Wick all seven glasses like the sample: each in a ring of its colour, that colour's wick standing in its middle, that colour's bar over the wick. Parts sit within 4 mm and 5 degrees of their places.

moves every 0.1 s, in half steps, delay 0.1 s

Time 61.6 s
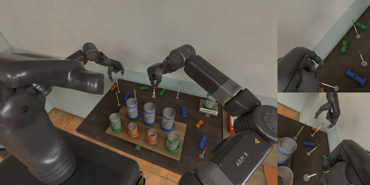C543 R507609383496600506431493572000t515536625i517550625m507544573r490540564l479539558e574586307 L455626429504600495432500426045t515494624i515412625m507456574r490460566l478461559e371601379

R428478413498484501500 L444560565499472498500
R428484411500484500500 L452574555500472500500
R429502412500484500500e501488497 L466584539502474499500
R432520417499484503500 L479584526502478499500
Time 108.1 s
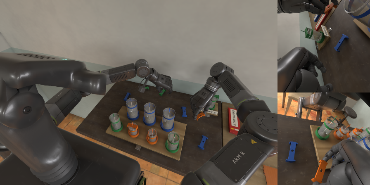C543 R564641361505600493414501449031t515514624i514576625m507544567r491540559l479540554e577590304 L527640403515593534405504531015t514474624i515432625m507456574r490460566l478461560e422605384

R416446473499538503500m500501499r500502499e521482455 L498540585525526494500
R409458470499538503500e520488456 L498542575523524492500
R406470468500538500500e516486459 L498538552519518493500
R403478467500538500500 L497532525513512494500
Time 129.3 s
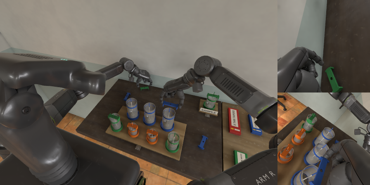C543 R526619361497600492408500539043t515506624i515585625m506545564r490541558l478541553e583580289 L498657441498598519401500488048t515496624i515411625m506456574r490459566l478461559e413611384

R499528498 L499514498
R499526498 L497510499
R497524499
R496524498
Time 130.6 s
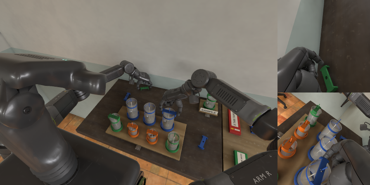C543 R526632361497600492408500539043t515506624i515585625m506545564r490541558l478541553e583584288 L498661441498598519401500488048t515496624i515411625m506456574r490459566l478461559e413613384

Rt500499500i500501500 Li500506500
Rt500498500i500501500 L497498499t500496500i500505500
Rt500497500i500502500 Lt500496500i500505500
Rt500497500i500503500 Lt500501500i499500500
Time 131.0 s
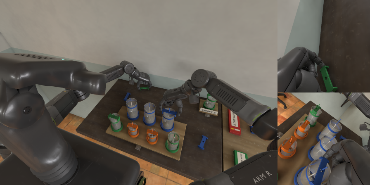C543 R526632361497600492408500539046t515505624i515587626m506545564r490541558l478541553e583584288 L498661440498598519401500488040t515491624i515418625m506456574r490459566l478461559e413613384

Rt500495500i500506500m500499504r500500502l500499502 Lt500497500i500504500m500500499r500500499
R497496499m500500506r500500504l501498503 Lt501493500i501507500m500500497r500500497l501500497
R499480498500496500500t500498500m500500506r500499503l501498503
R501460497500490500500m500500505r500500502l501498503 L499496498t501492500i501507500m500500497r500500497
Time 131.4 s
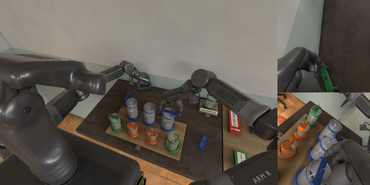C543 R526631361497600492408500539054t515500624i515593626m506544569r490541560l479539555e583584289 L498661440498598519401500488038t515491624i515420625m506456572r490459564l479460558e413613384

R507446493500478500500m500499504r500500502l500500502 L498478497m500500497r500500497l500500498
R514446489500470500500r500500502l500500502 L500454493500504500500m500500497l500500498
R529464479500464500500r500500502 L503428479500508500500t500492499m500500497r500500497l500500498
R541486471500462500500r500500502l501500502e500498500 L509416459500510500500i500508499m500500497r500500497l500499498
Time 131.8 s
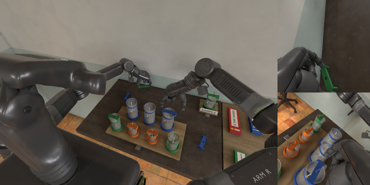C543 R529621360498600492403500523053t515500624i515593626m506543574r490541563l478538558e582582290 L498655440498598519401500490038t515490625i516420626m506456569r490460561l479460555e413611384

R548508467500462500500r500500502 L517414437500512500500
R546522468499464498500r500500502l500501501 L522426419500512500500t500493500m500500497r499499498l500499498
R545534471499464498500 L523442407497512499500e486476504
R542534473500462500500 L524452401497512499500e491478504
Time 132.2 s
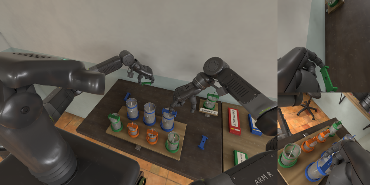C543 R539624353500600491400500496053t515500624i515593626m506543574r490541565l479539559e583583289 L502639426500598520400500498038t515491624i515420625m506456565r490459558l478459553e409605385

R540538474500462500500 L527460397500512500500e497480502
R539538475499462498500 L525464396500514500500
R538538473499462498500 L525464396500514500500
R538538473499464498500 L527466397498512501500
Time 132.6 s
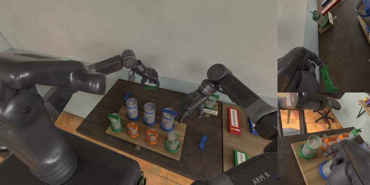C543 R548632348502600492405500469053t515500624i515593626m506543574r490541566l478539559e584588289 L508631405502598519400500507038t515491624i515420625m506456564r490459558l478459552e408601386

R538538473500464500500 L528466396498512501500
R540540474500462500500e501508497 L527466394497512499500
R538540473500462500500 L525464396499512498500
R538538473501462497500 L525464396500514500500
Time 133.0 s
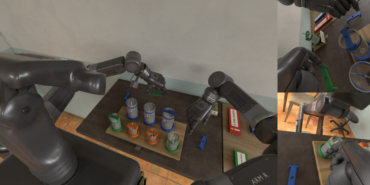C543 R556641343504600493417500445053t515500624i515593626m506543574r490541566l478539559e584591288 L514625383503598519401500516038t515491624i515420625m506456564r490459558l478459552e413598386

R536542474501464497500 L525466396500514500500
R534540478500464500500 L527466397500512500500
R524540482500468500500 L525466396500512500500e553468487
R514534489500474500500e499502506 L525468396498512501500e556468483
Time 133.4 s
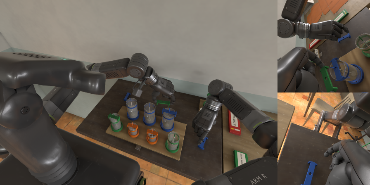C543 R564650338506600494434500425053t515500624i515593626m506543574r490541566l478539559e585594288 L520618361505598519403500525038t515491624i515420625m506456564r490459558l478459552e422593384

R504520495499486498500 L525474396497512499500e556472480
L525486396499514498500e557480478
L520514409500512500500e555502479
L516536428500510500500t499492500r500499500e544520483
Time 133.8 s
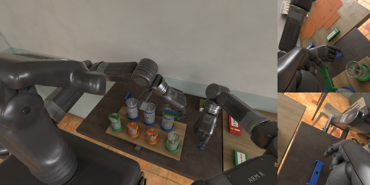C543 R566654337507600495441500419053t515500624i515593626m506543574r490541566l478539559e584594289 L526614340506598518406500534038t515491624i515420625m506456564r490459558l478459552e434587380

R497498499 L509546459499508498500e523528492
L503540482499506498500e508522497
L497524495
hold
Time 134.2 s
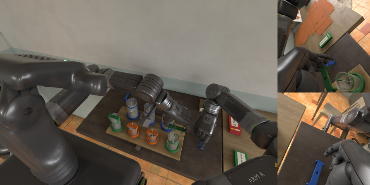C543 R566654337507600495441500419053t515500624i515593626m506543574r490541566l478539559e584594289 L528623332507598517408500538038t514491624i515420625m506456564r490458558l478459552e440591378

hold
L499498498
hold
hold
R497510499500496500500 L499512498
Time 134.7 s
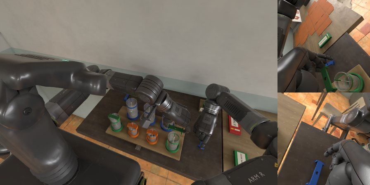C543 R566654337507600495441500419053t515500624i515593626m506543574r490541566l478539559e584594289 L528623332507598517408500538038t514491624i515420625m506456564r490458558l478459552e440592378

R496522498 L500524500502500499500
R496526498502496499500 L499530498
R497520499 L499530498
R497514499500500500500 L496528498
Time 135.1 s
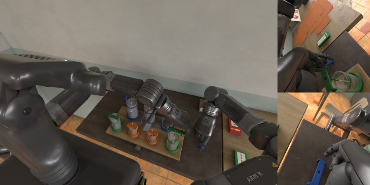C543 R565658337507600495443500418053t515500624i515593626m506543574r490541566l478539559e584596289 L528628332507598518408500538038t514491624i515420625m506456564r490458558l478459552e440594378

R497510499 L496526498
L496524498
L496524498
L496522500
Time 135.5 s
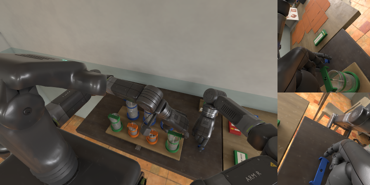C543 R565661337507600495443500418053t515500624i515593626m506543574r490541566l478539559e584597289 L528633332507598518408500538038t514491624i515420625m506456564r490458558l478459552e439598378

L496518500t502492500
L497510499
L499506498
L499502498
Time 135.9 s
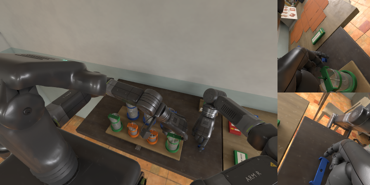C543 R565661337507600495443500418053t515500624i515593626m506543574r490541566l478539559e584597289 L528638332507598518408500538038t515491625i515420625m506456564r490458558l478459552e439600378

L497500499
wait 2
R497500499t500503500i500499500 Lt500494500i501505500
Rt500506500i500496500 Lt500498500i500502500
R497500499 Lt500501500i500499500
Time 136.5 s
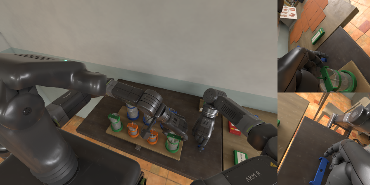C543 R565661337507600495443500418053t515501624i515593626m506543574r490541566l478539559e584597289 L528638332507598518408500538038t515491625i515420625m506456564r490458558l478459552e439601378

Rt500505500i500496500 Lt500501500i500499500
Rt500505500i500496500 Lt500502500i500498500
Rt500505500 Lt500503500i500498500
Rt500501500i500501500 Lt500506500i500493500m500500502r500500501l500500501
